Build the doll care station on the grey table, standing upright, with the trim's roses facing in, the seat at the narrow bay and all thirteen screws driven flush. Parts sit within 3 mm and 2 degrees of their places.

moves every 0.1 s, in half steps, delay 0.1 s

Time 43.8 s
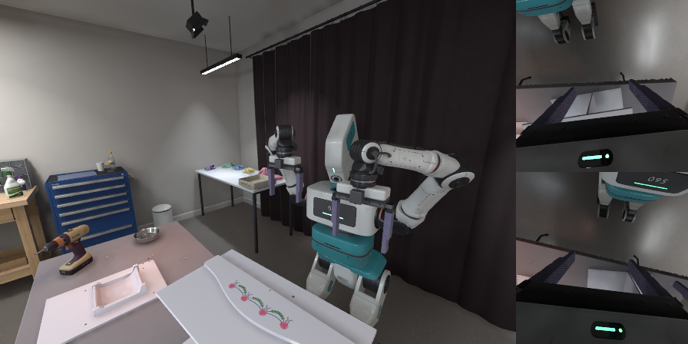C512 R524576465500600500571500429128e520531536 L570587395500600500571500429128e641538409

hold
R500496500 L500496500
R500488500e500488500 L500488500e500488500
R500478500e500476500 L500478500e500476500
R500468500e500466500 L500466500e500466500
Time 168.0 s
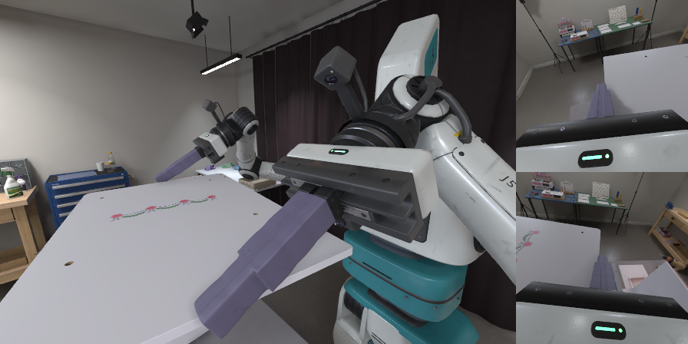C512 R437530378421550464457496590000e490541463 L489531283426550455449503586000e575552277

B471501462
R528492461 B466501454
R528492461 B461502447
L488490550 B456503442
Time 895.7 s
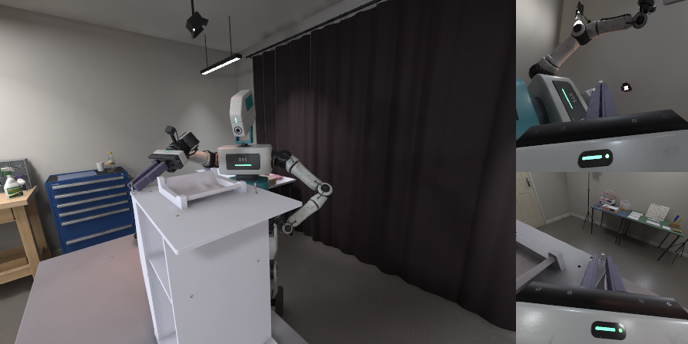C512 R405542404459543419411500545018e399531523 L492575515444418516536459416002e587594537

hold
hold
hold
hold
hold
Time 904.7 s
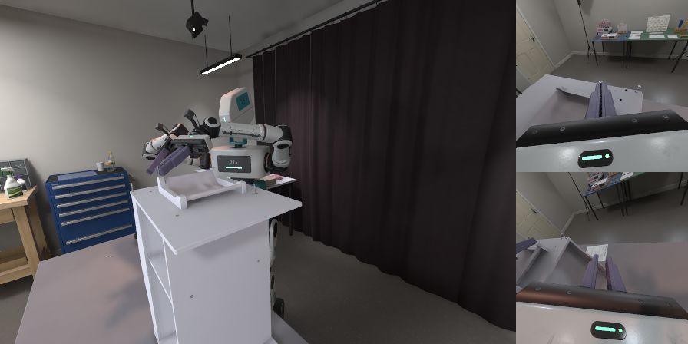C512 R389541460477555419432550553018e347531554 L428530398460542419410500544002e523513483

L445534529
L454540524
L463552516
L478550506506502499500
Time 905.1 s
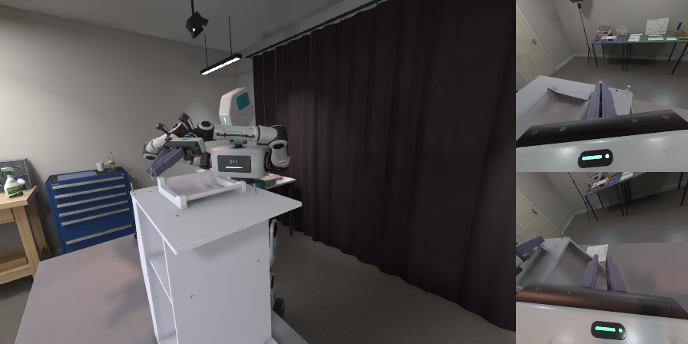C512 R390541460477554419432550553018e347531554 L421532403460541418410500544002e517514484

L496522500
L502514503
L501516502
L499516498
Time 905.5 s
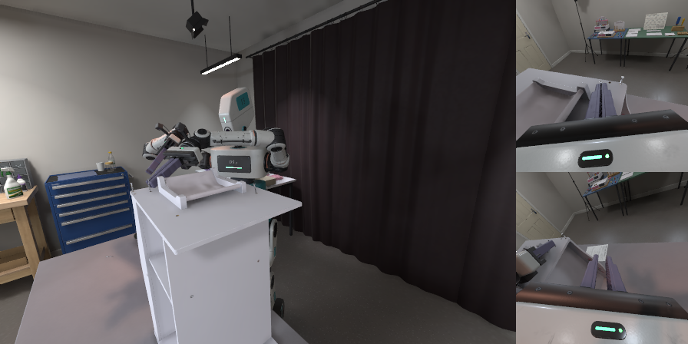C512 R390541460477554419432550553018e347531554 L418540404459543419411500545002e516517482

L499510498
hold
hold
L497502499500500500516
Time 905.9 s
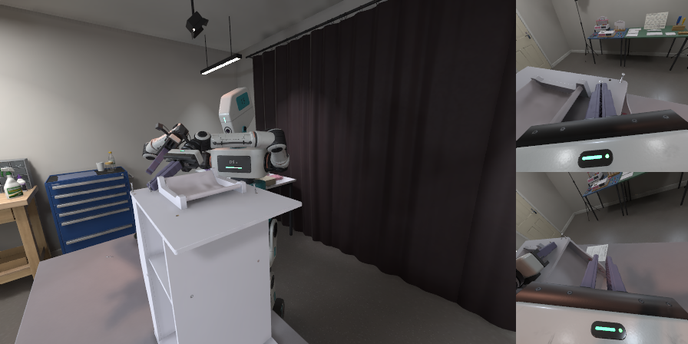C512 R389541460477554419432550553018e347531554 L418542403459543419411500545002e516517482

hold
hold
hold
L502502499
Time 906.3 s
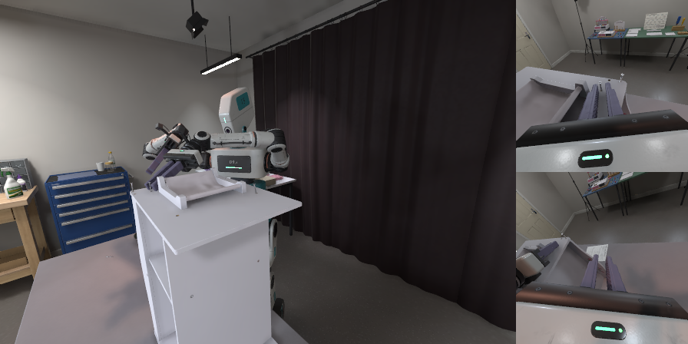C512 R389541460477554419432550553018e347531554 L417542404459543419411500545018e516517482

hold
hold
hold
hold
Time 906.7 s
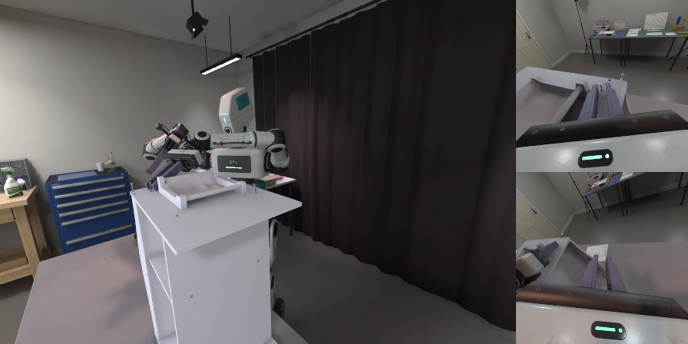C512 R389541460477554419432550553018e347531554 L418542404459543419411500545018e516517482

hold
E496502
E477508
E447519
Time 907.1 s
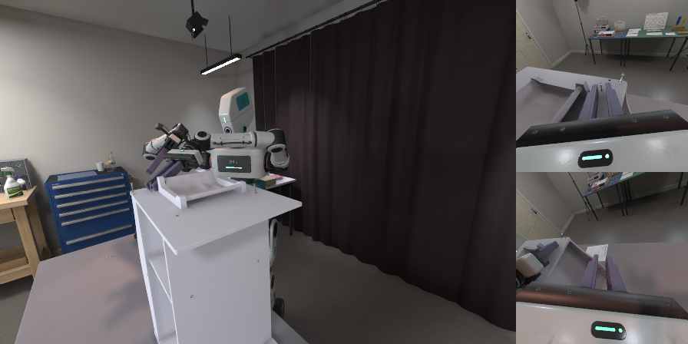C512 R389541460477554419432550553018e347531554 L418542404459543419411500545018e516517482

E413531
E384541
E366548
E360550
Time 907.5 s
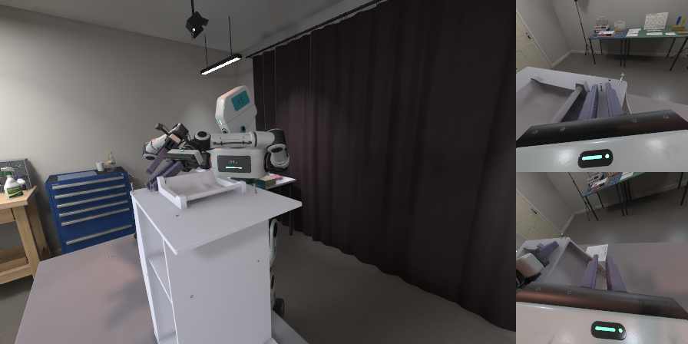C512 R389541460477554419432550553018e347531554 L418542404459543419411500545018e516517482

E367548
E387540
E417529
hold
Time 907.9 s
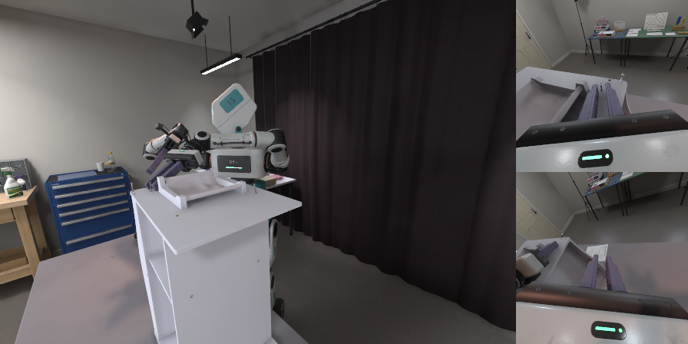C512 R389541460477554419432550553018e347531554 L418542404459543419411500545018e516517482

hold
hold
hold
hold
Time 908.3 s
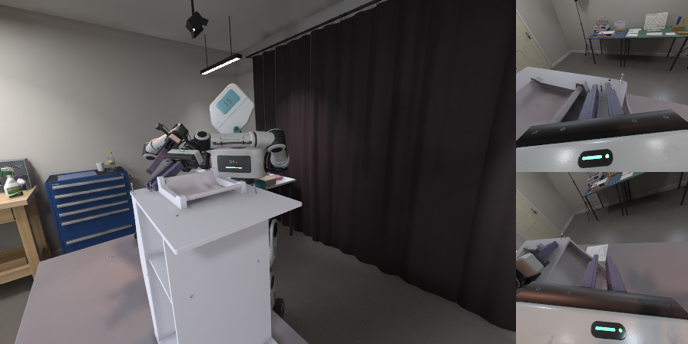C512 R389541460477554419432550553018e347531554 L418542404459543419411500545018e516517482

hold
hold
hold
hold
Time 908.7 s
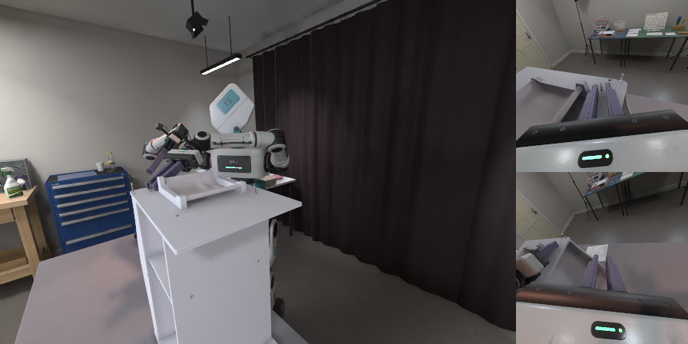C512 R389541460477554419432550553018e347531554 L418542404459543419411500545018e516517482

hold
hold
R496504500500502498496 L502500502
R468524504502508492500 L508488514
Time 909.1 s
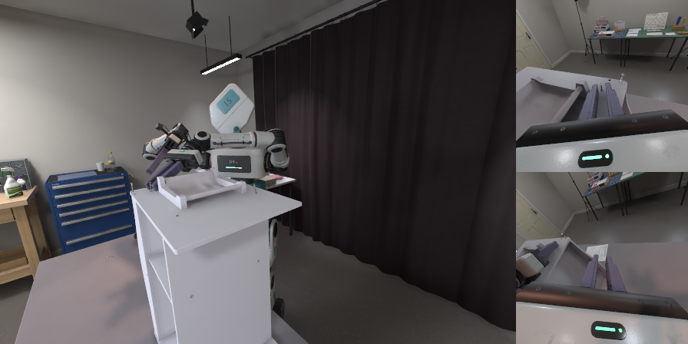C512 R389541460477554419432550554018e347532554 L418542404459543419411500545018e516517482

R436548510504516484500 L514474526
R412568519506522476500 L516466532e522472514
R400582527506526474500 L514470530
R398588535506528472500 L510484516
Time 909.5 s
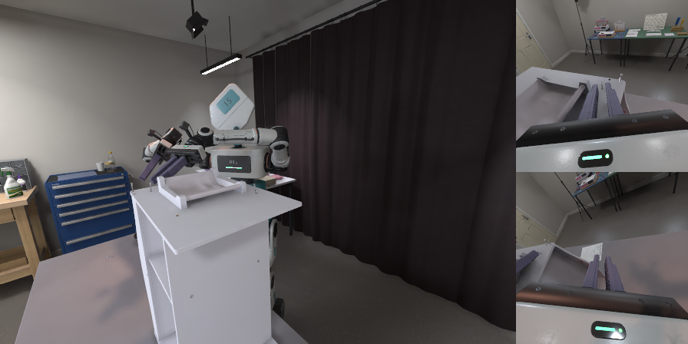C512 R377550462475559423444556561014e342538560 L420538408459543419411500545018e520513484

R400590539506530472500 L502496504
R404590545508530472500
R406592553508528472500e487524586
R412592561506528472500
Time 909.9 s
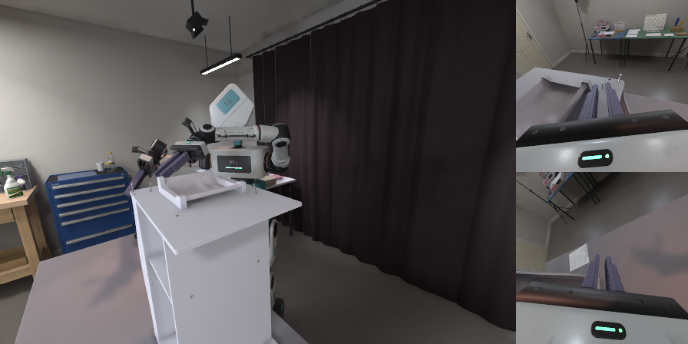C512 R355570470473568432472562573014e336548577 L422536410459543419411500545018e521512485

R418590565506528472500
R424592571508528472500
R427590575508528472500 L500500500
R433590580508528472500
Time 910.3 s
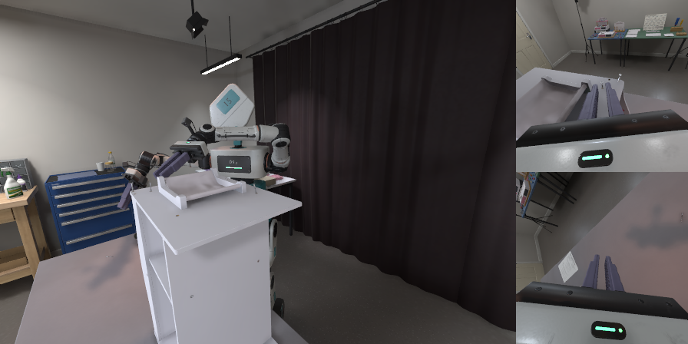C512 R335593486476578442506560579014e336553600 L421536410459543419411500545018e521512485

R439590586508530472500
R443590590506530470500
R449588594506530470500
R453586598508530470500
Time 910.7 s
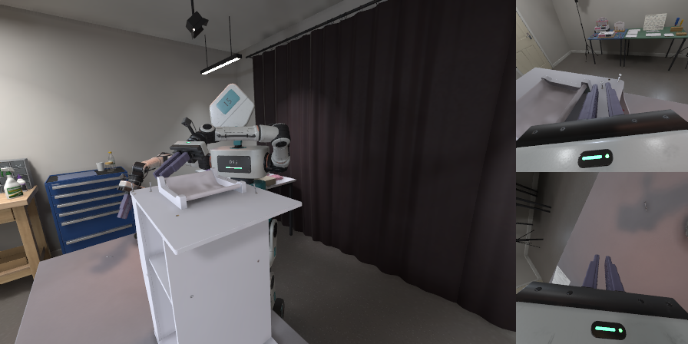C512 R321613505482585451536552577014e340552615 L421536410459543419411500545018e521512485

R459584600508532468500
R463584602508532466500
R467582604510534466500e512502530
R471580608510534466500
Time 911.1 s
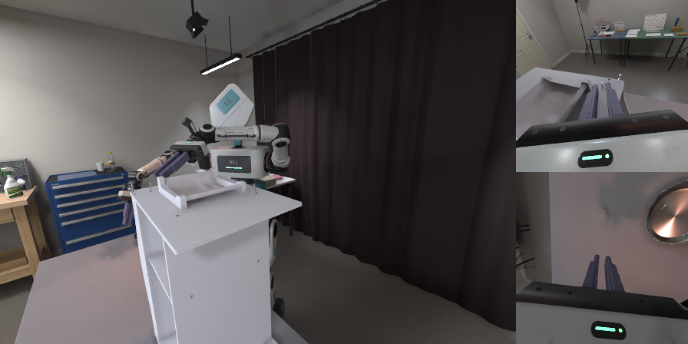C512 R312632528494591459565535567014e344551624 L421536410459543419411500545018e521512485

R475576606508534466500
R479572604508534466500
R485564592508532468500
R489548572506524476500
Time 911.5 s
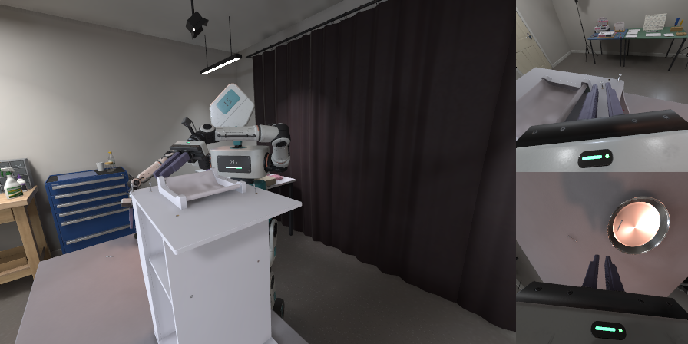C512 R308646548506593464585514551014e345551626 L421536410459543419411500545018e521512485

R494534552506516484500
R496518528504510490500
hold
hold
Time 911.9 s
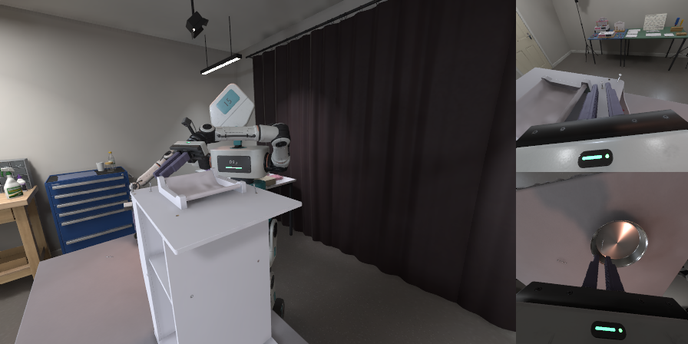C512 R306654560515593466592500539014e344552625 L421536410459543419411500545018e521512485

hold
hold
hold
hold
R502520500500502502500
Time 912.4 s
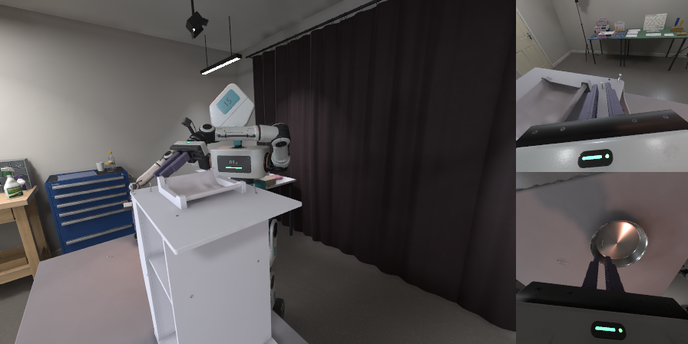C512 R306654560515593466592500539014e344552625 L421536410459543419411500545018e521512485

R504538500
R502542498500502500500
R500536498
R500532500
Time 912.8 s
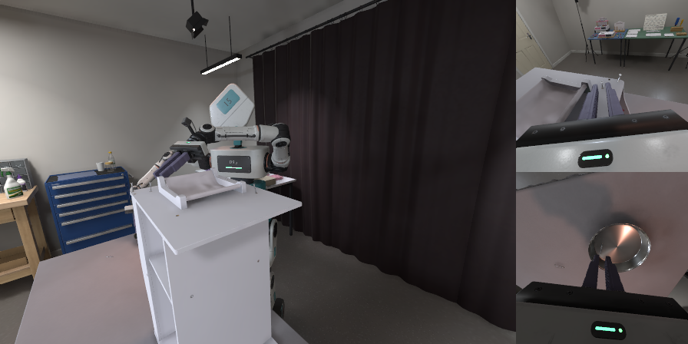C512 R306661560514593466593500538014e343553622 L421536410459543419411500545018e521512485

R500530502
R500528500
R500524500
R500520500
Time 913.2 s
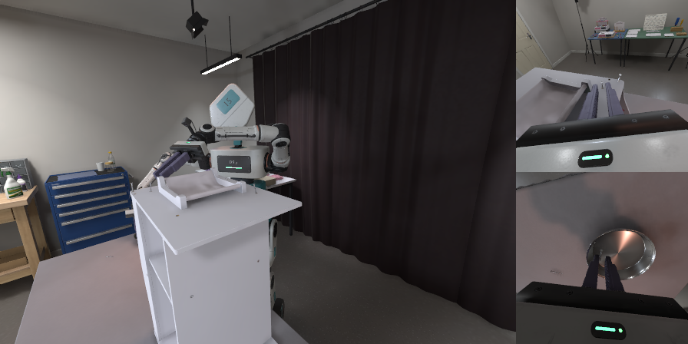C512 R306667560514593466593500537014e341554618 L421536410459543419411500545018e521512485

R498514500
hold
hold
R500506500
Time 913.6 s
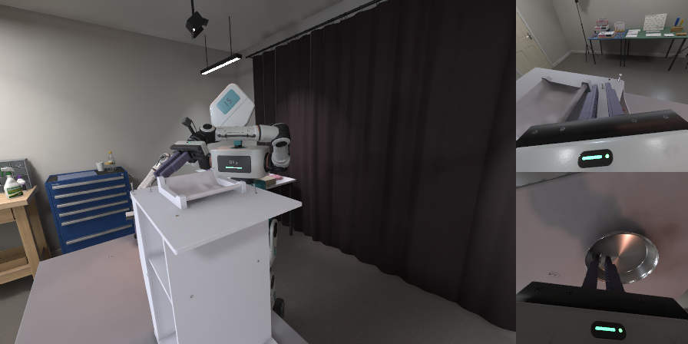C512 R306670560514593466593500537014e340555615 L422536410459543419411500545018e521512485

R500506500500500500486
hold
hold
hold
hold
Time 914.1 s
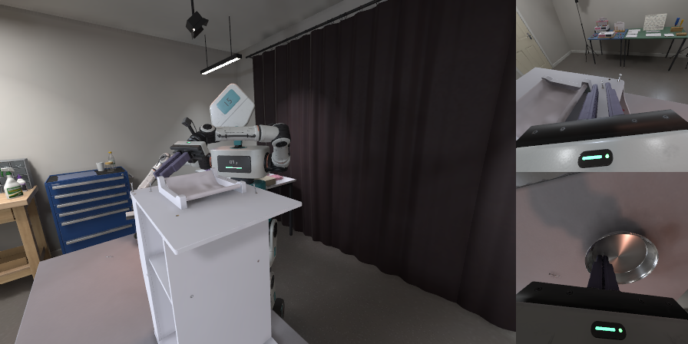C512 R306670560514593466593500537003e340555615 L422536410459543419411500545018e521512485

hold
hold
hold
R500478498
R502452498
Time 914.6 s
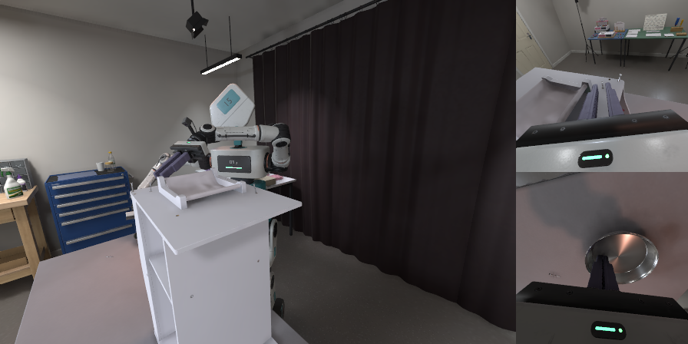C512 R306668560514593466593500537002e341554617 L421536410459543419411500545018e521512485

R518438498e520486552
R540438496502502498500e528484554
R576446491506504496500e530476552
R610456489510504494500e528470544
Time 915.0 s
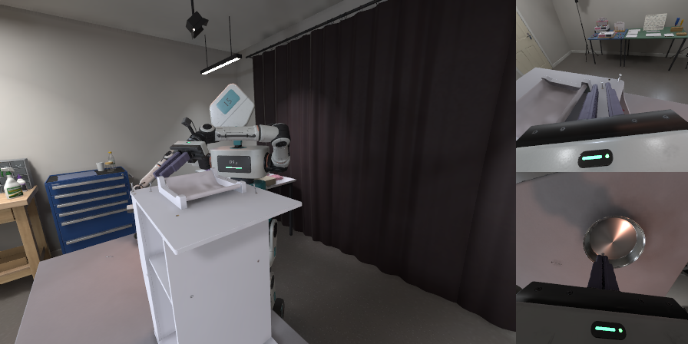C512 R312656559513593467593499536002e345552625 L421536410459543419411500545018e521512485

R624460485510506492500e526474538
R626460485508506492500
R618464487508504492500
R606470489508504492500
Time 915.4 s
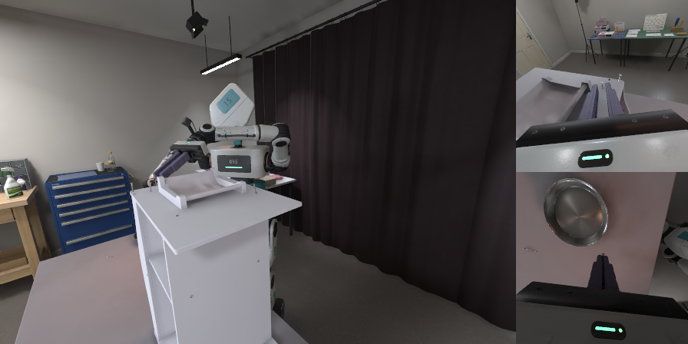C512 R339647556516595473594494532002e351545634 L421536410459543419411500545018e521511485

R582476489506504494500
R558482494504502496500
R532492498
R510498498
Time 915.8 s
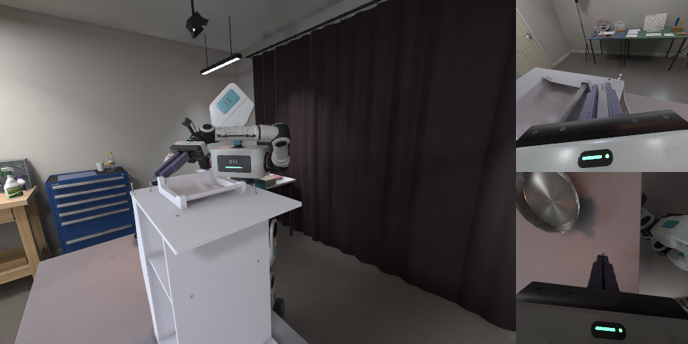C512 R355643555518595476595489530002e353542636 L421536410459543419411500545018e521511485

R500500498500500498500
hold
hold
hold
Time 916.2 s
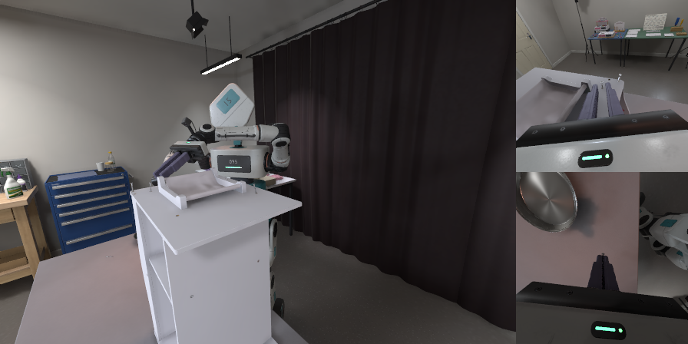C512 R355643554519595476595488530002e352542635 L421536410459543419411500545018e521511485

B498500493
B495500480
R500500504 B491500466
L496498504 B488500454
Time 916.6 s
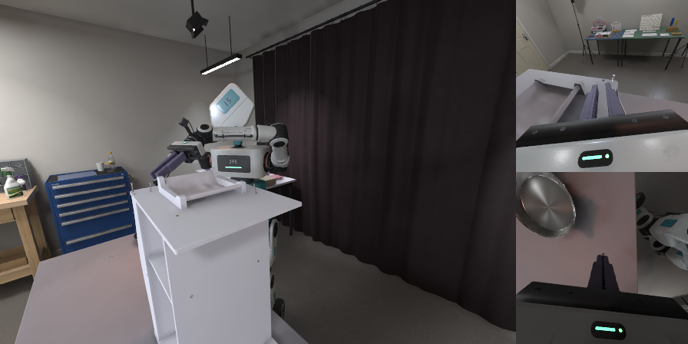C512 R354643563518595476596489525002e356542644 L413536415455543422413500550018e517511484

B485501444
L498500502 B483501435
R500500502e502504502 B482501430
Re502504502 B482501427
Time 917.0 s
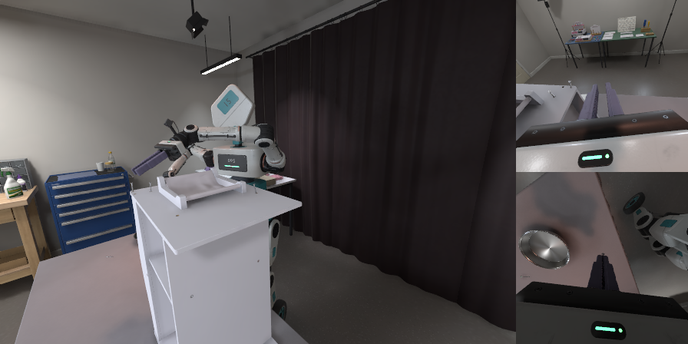C512 R356643589513595473599489509002e368542664 L388536433443543430423500563018e504511484

L499498502 B482502427
L500498500 B482502430
B483501436
B486500444
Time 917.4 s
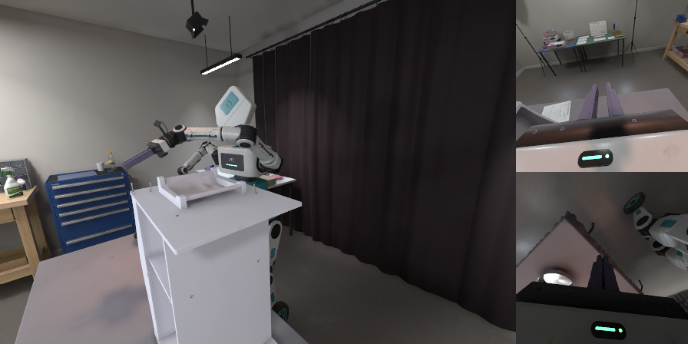C512 R365642625506595470598489485002e399542699 L359535467428543446440500580018e482512489

R499502498502500499500 B489500455
L500502496 B492501467
B495501480
L502502496 B498500492
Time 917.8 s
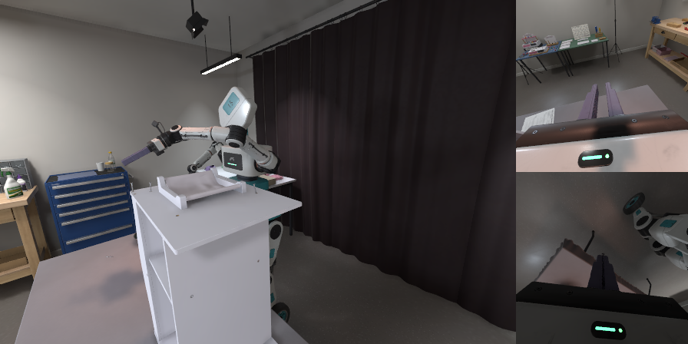C512 R372643640503595470596488474002e413542710 L349535483422543454449500586018e473512492

R499500498 L502502496 B500499495
B502500489
B504500480
L499500503 B505500472
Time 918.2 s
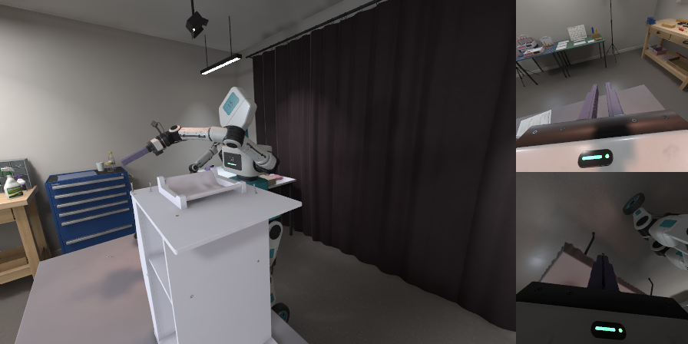C512 R372643642503595470595488472002e415542711 L346536486421543456451500587018e472512491

L498500504 B506500465
B506500458
B507499452
R501500502 L498500501 B509499446
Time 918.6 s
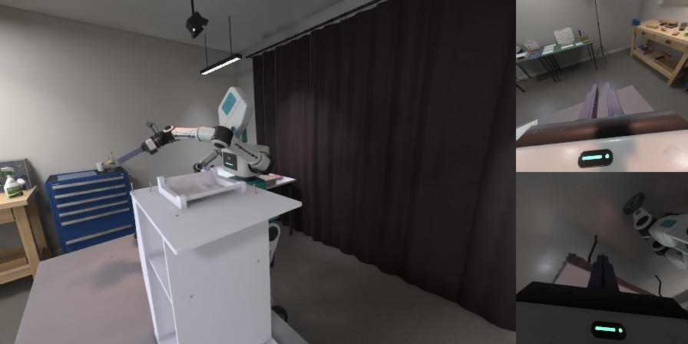C512 R377643656499595470590488459002e429542718 L330536504416543467463500593018e454512493

B510500440
B511500435
B511499430
B512499427
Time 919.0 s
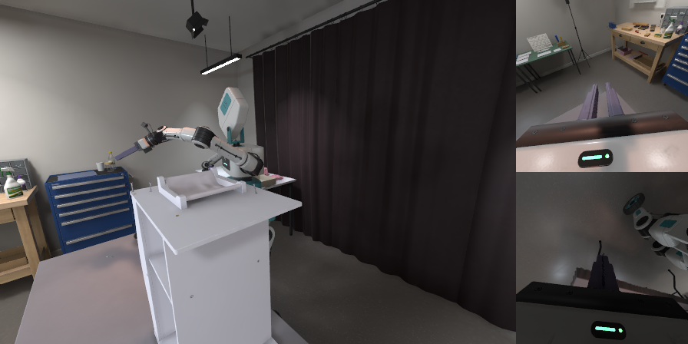C512 R386643673493595471581489442002e450542724 L310536534411543484482500598018e430512499

B512499424
B513499421
R502500501 L500498500 B513499419
L501498503500502500500 B514499418
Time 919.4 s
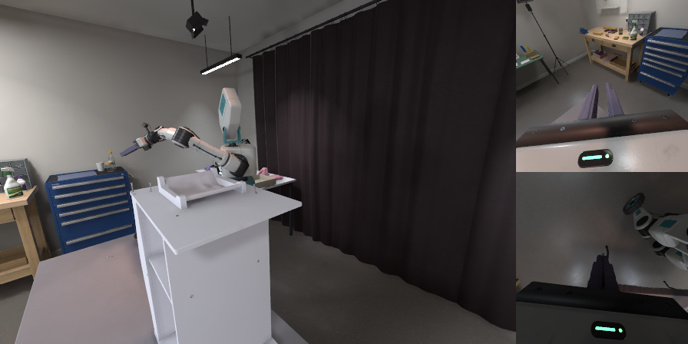C512 R403643692486595474564489424002e476542726 L295536575410543506506500600018e403512512

L501500503 B514499418
B513499418
B513499419
B513499421
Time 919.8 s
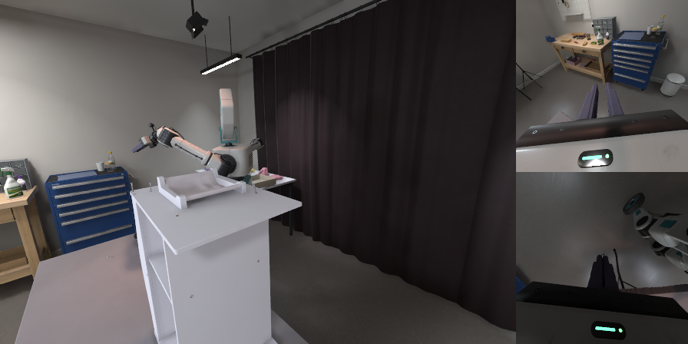C512 R421643705481595477546488412002e497542723 L291536615414543526529500596018e384512527

B512499423
B512499426
B511499430
B511499435
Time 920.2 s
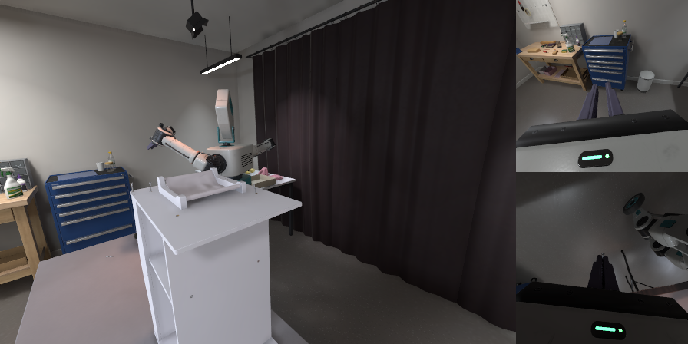C512 R443643715476595482525488404002e521542714 L295536657422543545550500587018e366512550

R498500500 L500500498 B510500440
B509500446
B508500452
L500498498 B507500458
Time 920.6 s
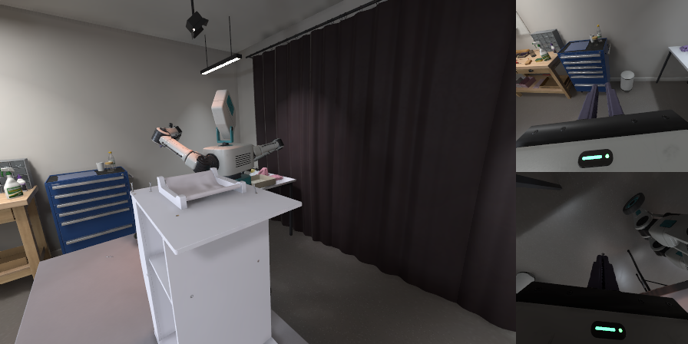C512 R461643718473595487507488401002e539542703 L305536687431543558565500576018e355512571

B505500464
B504499472
B504500480
R498500501 L499500498 B503500487
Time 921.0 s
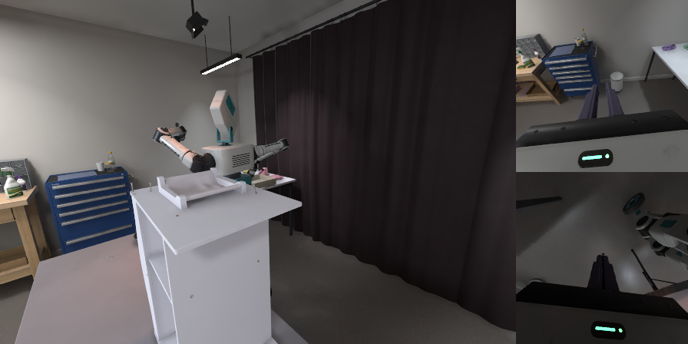C512 R471643719472595490497488401002e548542695 L313535703438543565572500569018e351512584

L497502497500498500500
hold
hold
hold
